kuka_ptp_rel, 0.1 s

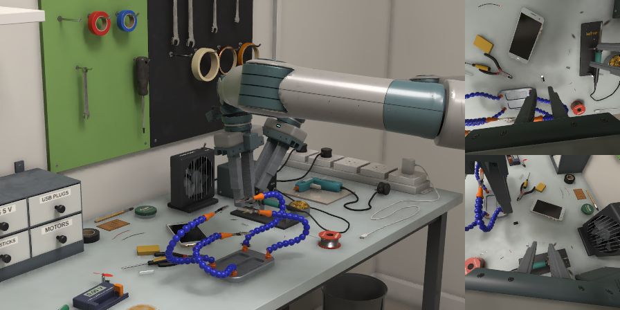R joints 78 13 -79 72 84 -64 -14, 747 89 109, 18 49 -85, 94 -34 0, 30. L joints 98 33 -107 81 104 -82 46, 674 232 117, -11 -2 -99, 3 -100 1, 30. Torso joints 639. Camera -403 1572 689, 62 -74 -26, -77 -64 1

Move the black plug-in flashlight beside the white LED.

R: PTP_REL {A1 -0.08, A2 0.04, A3 -0.03, A4 0.07, A5 -0.08, A6 0.09, A7 0.03}
L: PTP_REL {A1 -0.83, A2 -0.09, A3 -0.18, A4 -0.14, A5 -0.50, A6 0.78, A7 -0.05}
SET_torso({t1 1.3})
